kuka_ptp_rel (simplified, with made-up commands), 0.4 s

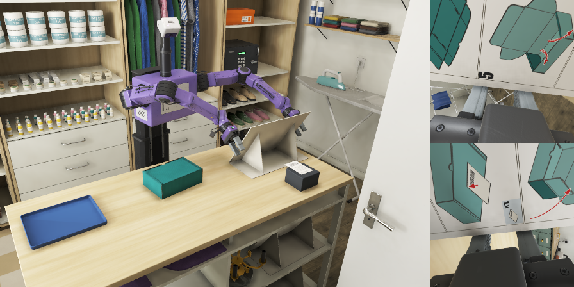R joints 114 -1 55 93 -101 -83 51, 594 31 124, 81 -13 -57, 57 -9 82, 40. L joints 111 74 52 84 -74 -21 -88, 663 481 122, 81 -12 -57, -56 8 -82, 40. Torso joints 743. Base. Camera 1609 -1186 923, -63 64 -44, 70 71 4

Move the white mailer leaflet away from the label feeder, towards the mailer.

R: PTP_REL {A1 -0.04, A2 -0.56, A3 0.06, A4 -0.58, A5 0.32, A6 0.02, A7 -0.14}
L: PTP_REL {A1 0.36, A2 -0.04, A3 -0.44, A4 0.47, A5 -1.19, A6 0.17, A7 1.30}
